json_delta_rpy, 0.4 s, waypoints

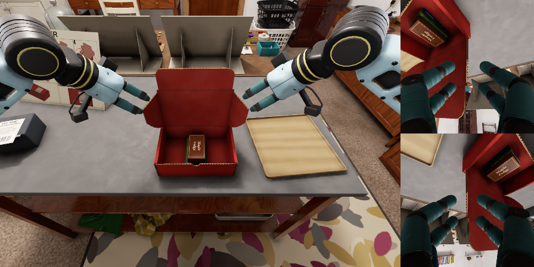R 506 -144 1021, 44 37 -82, -64 77 1, 28, tips 18 -23 131, 19 22 131, -19 22 131, -19 -22 131. L 502 168 1017, 49 -33 -81, 57 82 1, 34, tips 19 25 131, 19 -25 131, -19 -25 131, -19 25 131. Base. Head 0 49. Camera 130 1 1312, 66 0 -75, 0 -100 0

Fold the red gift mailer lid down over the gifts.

{"right": {"position": {"x": 31.4, "y": -26.4, "z": 32.4}, "rotation": {"roll": 8.0, "pitch": 5.1, "yaw": 31.6}, "thumb": {"thumb_x": 0.0, "thumb_y": -0.2, "thumb_z": 0.0}, "index": {"index_x": 0.0, "index_y": 0.2, "index_z": 0.0}, "middle": {"middle_x": 0.0, "middle_y": 0.1, "middle_z": 0.0}}, "left": {"position": {"x": 0.8, "y": 0.1, "z": 0.0}, "rotation": {"roll": 0.1, "pitch": 0.2, "yaw": 0.0}, "grip": 0.31, "thumb": {"thumb_x": 0.0, "thumb_y": -0.1, "thumb_z": 0.0}, "index": {"index_x": 0.0, "index_y": 0.3, "index_z": -0.1}, "middle": {"middle_x": 0.0, "middle_y": -0.5, "middle_z": 0.2}, "ring": {"ring_x": 0.0, "ring_y": 0.6, "ring_z": 0.2}}, "base": {"forward": 0.0, "left": -0.1, "turn_left": 0.0}}
